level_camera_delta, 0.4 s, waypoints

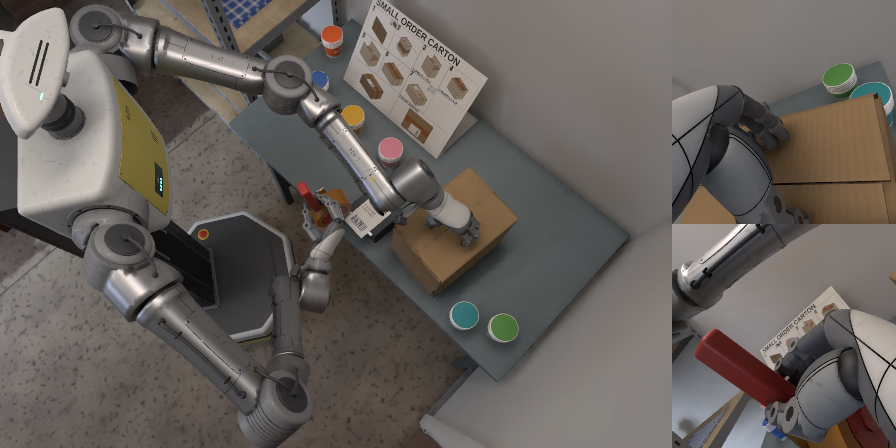R -134 1108 429, -44 8 89, 88 -17 45, 16, tips 16 33 134, 25 65 135, 7 65 136, -11 64 131. L 195 1155 354, 2 100 -2, -91 3 41, 73, tips 11 -6 133, 25 -96 135, 6 -96 135, -11 -96 131. Base. Camera 1374, -7 95 32, 100 7 0

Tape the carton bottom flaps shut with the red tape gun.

R558475423501511500485t500532487i496481492m500491496r500495498 L499510501499500500503t500501500i500500500m500500501r500500500 B500500500
